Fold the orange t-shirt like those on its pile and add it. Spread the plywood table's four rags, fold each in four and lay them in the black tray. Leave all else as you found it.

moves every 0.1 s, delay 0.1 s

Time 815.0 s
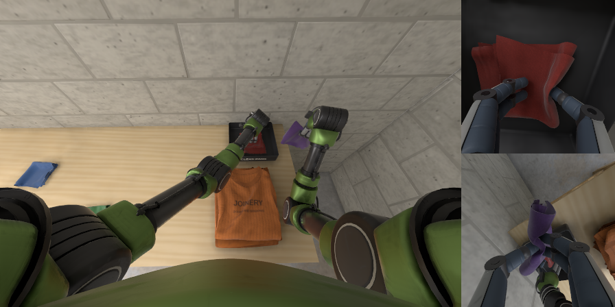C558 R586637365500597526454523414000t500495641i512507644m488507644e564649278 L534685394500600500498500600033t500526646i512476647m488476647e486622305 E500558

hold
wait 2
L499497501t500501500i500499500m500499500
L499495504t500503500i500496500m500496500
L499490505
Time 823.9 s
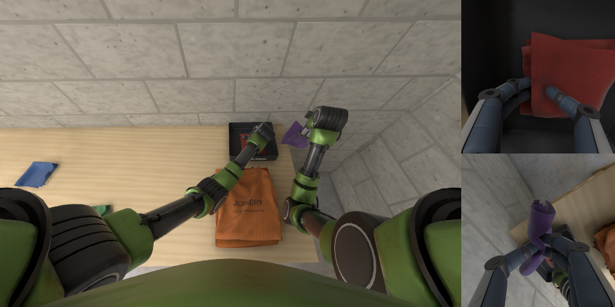C558 R586637365500597526454523414000t500495641i512507644m488507644e564649278 L537686375500600501498499600023t500521646i512481647m488481646e483635290 E500558

L498477499502500500500t500502500i500498500m500498500
L496474500i500498500
L495473500503500500500t500502500i500497500m500498500
L493473501503500500500m500498500
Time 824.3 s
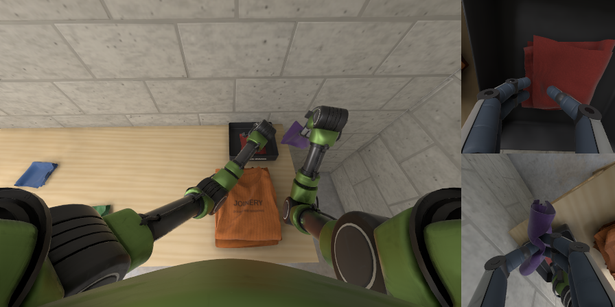C558 R586637365500597526454523414000t500495641i512507644m488507644e564649278 L537680375500600502498498600027t500523646i512479647m488479646e483635290 E500558

L493474501503500500500t500502500i500497500m500497500
L492474501
L493475501502500500500
L494478501502500500500
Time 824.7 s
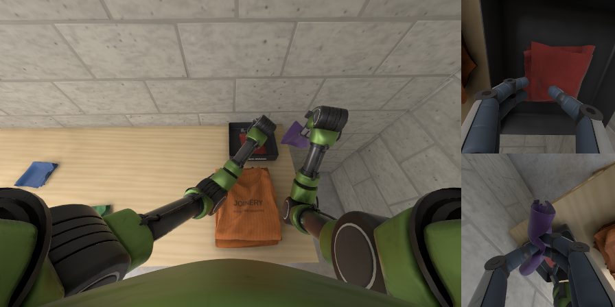C558 R586637365500597526454523414000t500495641i512507644m488507644e564649278 L535672376500600505498495600032t500525646i512476647m488476646e482636290 E500558

L495483501
L496489500
hold
hold
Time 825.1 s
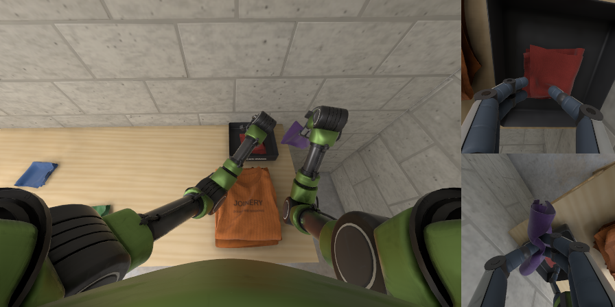C558 R586637365500597526454523414000t500495641i512507644m488507644e564649278 L533666377500600507498493600032t500525646i512476647m488476646e482635290 E500558

hold
hold
R498499499500499500500 L492495499500498500500t500501500i500499500m500499500
R496499500500498500500 L483491499501496500500t500502500
R492499500500497499500 L469487499501494499500
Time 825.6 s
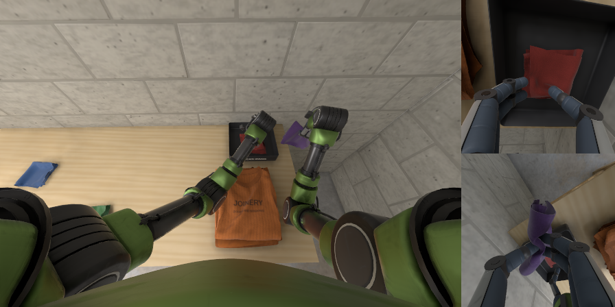C558 R586637365499597526455523414000t500495641i512507644m488507644e564649278 L532665377500600507497493600034t500526646i512475647m488475646e481636290 E500558

R487499501501496499500 L458485498501492499500i500499500m500499500
R481499501501496499500 L450485498501491499500m500499500
R478499501500495499500 L447488498501491500500i500498500m500498500
R476499501500495499500 L446492499501490500500m500499500
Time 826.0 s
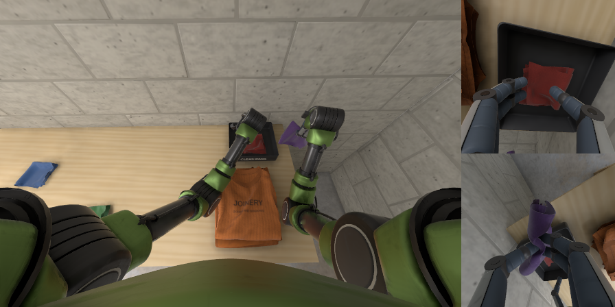C558 R582637366499597526458523412000t500495641i512507644m488507644e563649278 L520661377500600508489492599035t500527646i512475647m488474647e477639289 E500558

R476499500500495498500 L447495500500489500500
R475499500500494498500 L449498500500485499500
R474498500500493498500 L451500501499482499500t500501500m500499500
R470498501499493498500 L451502503499480499500
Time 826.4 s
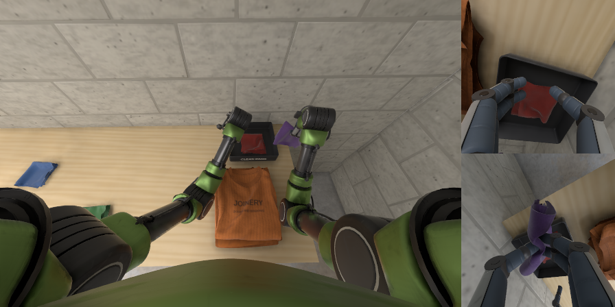C558 R575637367500597526464524410000t500495641i512507644m488507644e561650277 L504660377500600508476492597037t500527646i512473647m488474647e470642287 E500558

R467499501499492498500 L449504505498479499500
R464499501499492498500 L447505506498478499500
R462499501499492499500 L446506507498478499500t500501500i500499500
R461499501499492499500 L446507507499478499500
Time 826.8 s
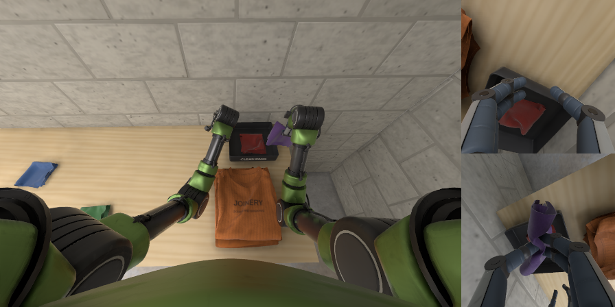C558 R563637367500597524473523406000t500495641i512507644m488507644e557649278 L486662379500600506452495588038t500528646i512473647m488473647e464643288 E500558

R461499500499492498500 L446508508499478499500
R462499500499492498500 L447508508499478499500
R464499500499492498500 L448509508498478499500
R468499500499492499500 L450509508498478499500
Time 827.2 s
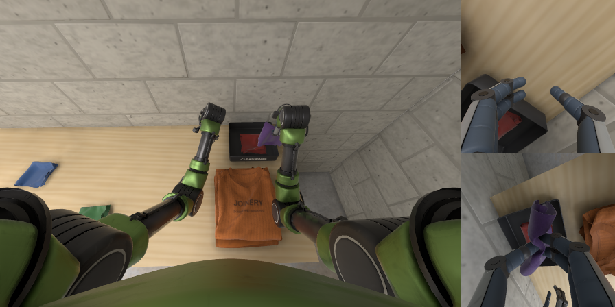C558 R553637368500597523481523405000t500495641i512507644m488507644e554649279 L472664382500600505435496576039t500529646i512472647m488473647e460643289 E500558

R472499499498493499500 L451509508498478499500
R474500498498494499500 L451510509499479500500
R475501498497495499500 L450512509499480500500
R476502498497495499500 L449514509499480500500
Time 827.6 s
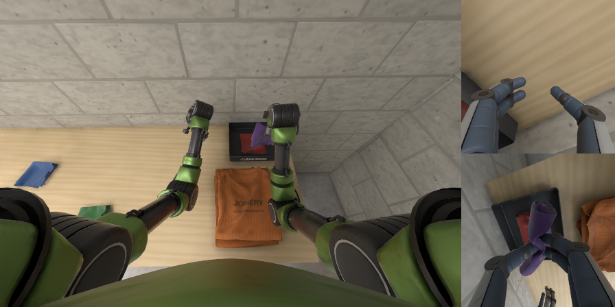C558 R544637368499598521488521403000t500495641i512507644m488507644e551649280 L456667385500600503419499558039t500529646i512472647m488473647e456642293 E500558

R476503498497496499500 L449515510499480500500
R478504498497496499500 L451516510499479500500
R480506498496496499500 L455515510499479500500
R485507498496495500500 L463513508499478500500
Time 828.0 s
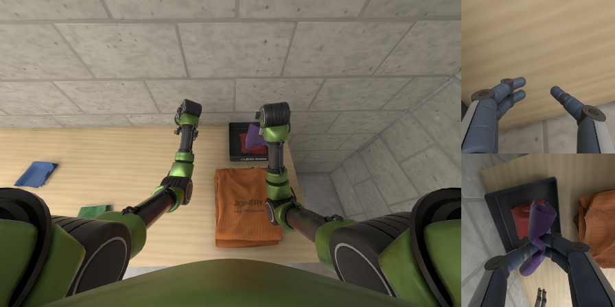C558 R536638367500598517494517402000t500495641i512507644m488507644e548648281 L439673388500600501407500536039t500529646i512472647m488473647e450639298 E500558

R489509498496495500500 L473509506499479500500
R494521499492496500500 L484505503499485501500
R497532499488497500500
R500537499487499500500
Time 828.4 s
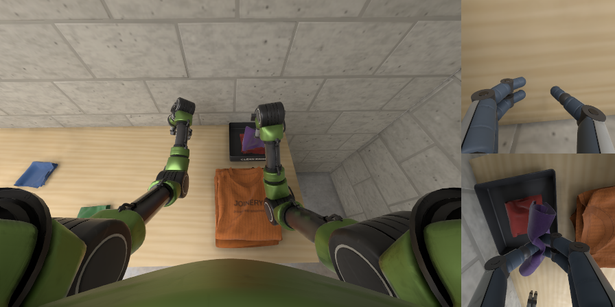C558 R533642367499599511498511401000t500495641i512507644m488507644e548648281 L432676390500600500402500519039t500529646i512472647m488473647e447637301 E500558

R501533499490499500500 L499499499500498500500
R501522499494500500500
R500511499
hold
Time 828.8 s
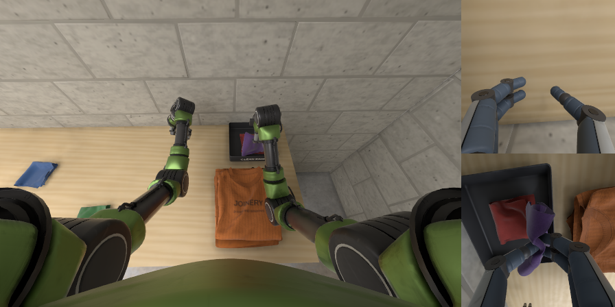C558 R533652367499600501499501400000t500495641i512507644m488507644e548648281 L432676390500600500401500517039t500529646i512472647m488473647e447636302 E500558

hold
hold
hold
hold
R501499499 L501499499
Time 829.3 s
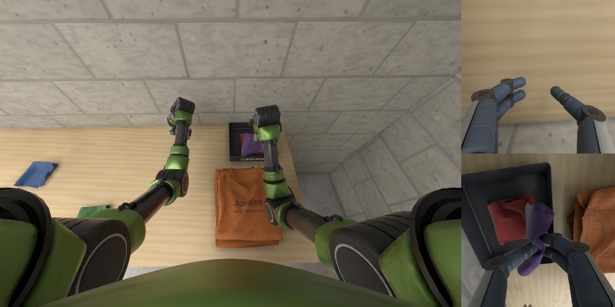C558 R533653367499600500499500400000t500495641i512507644m488507644e548648281 L432676390500600500401500517039t500529646i512472647m488473647e447636302 E500558

R502499499 L502499499
hold
hold
hold
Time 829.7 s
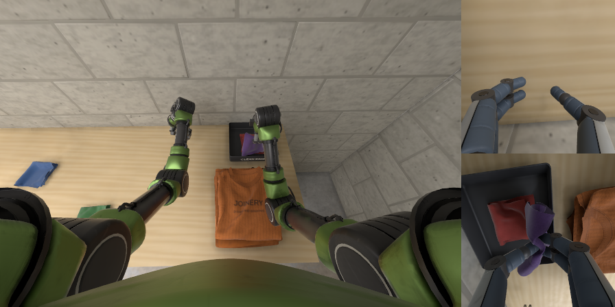C558 R533653367499600500499500400000t500495641i512507644m488507644e548648281 L432676390500600500401500517039t500529646i512472647m488473647e447636302 E500558

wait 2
R500502500499500499500
R500506502
R500510505497500500500
R500513508497500500500
